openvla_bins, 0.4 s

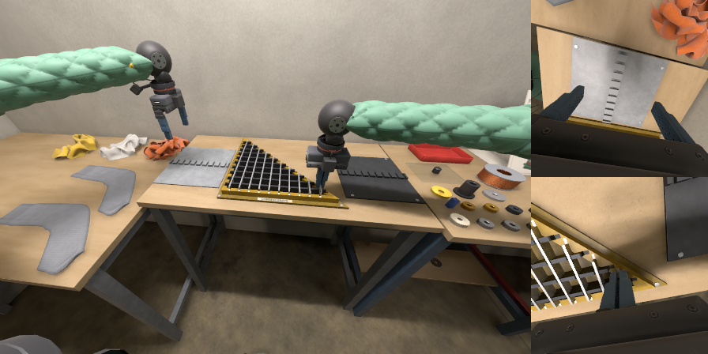R 175 19 564, 0 78 63, 99 7 -9, 3. L -318 -176 640, 0 78 63, 10 -63 77, 110. Base. Head 6 39. Camera 415, 0 -78 -63

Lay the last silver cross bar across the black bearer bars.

128 134 132 128 128 128 0 128 128 128 128 128 128 255 128 128 128 128 128
